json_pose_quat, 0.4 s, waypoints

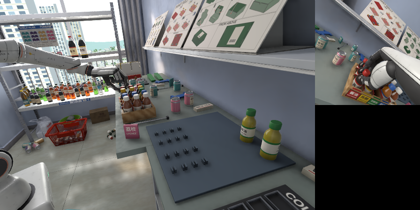R 681 205 966, 41 -19 -89, 79 -41 45, 22, tips 22 43 176, 34 87 178, 9 86 178, -14 61 80, -31 59 72. Base. Camera 291 -667 1219, 55 74 -39, 78 -63 -8
{"arm": {"position": [0.681, 0.205, 0.966], "rotation": [0.194, 0.829, 0.508, 0.131], "gripper": 0.022, "thumb": [0.022, 0.043, 0.176], "index": [0.034, 0.087, 0.178], "middle": [0.009, 0.086, 0.178], "ring": [-0.014, 0.061, 0.080], "little": [-0.031, 0.059, 0.072]}, "base": [0.000, 0.000, 0.000]}

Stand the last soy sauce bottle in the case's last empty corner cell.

{"arm": {"position": [0.680, 0.204, 0.981], "rotation": [0.193, 0.829, 0.508, 0.130], "gripper": 0.033, "thumb": [0.022, 0.036, 0.176], "index": [0.034, 0.094, 0.178], "middle": [0.009, 0.094, 0.178], "ring": [-0.014, 0.060, 0.081], "little": [-0.030, 0.058, 0.074]}}
